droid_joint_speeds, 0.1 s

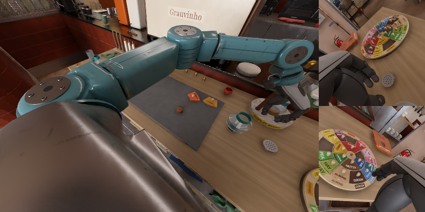R joints -6 49 49 139 55 -108 27, 328 -460 202, 0 0 -100, 94 -34 0, 96, tips 15 -12 123, 21 106 124, 4 106 125. L joints 100 11 -93 61 110 -56 -29, 579 -29 191, 0 0 -100, -28 96 0, 25, tips 15 -27 124, 24 -67 125, 6 -67 125. Torso joints 314. Base. Head 52 52. Camera 113 59 523, 39 49 -78, 78 -62 0

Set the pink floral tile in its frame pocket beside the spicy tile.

[0.00, 0.01, -0.01, 0.01, 0.00, -0.01, 0.01, 0.00, 0.000, 0.000, 0.000, 0.000, 0.000, 0.000, 0.000, 0.000, 0.000, -0.05, 0.48, 0.11, 0.50, 0.03, -0.12, -0.25, 0.74, 0.000, 0.000, 0.000, 0.000, 0.000, 0.000, 0.000, 0.000, 0.000, 0.000, 0.000, 0.000, 0.00, 0.00, 0.00]
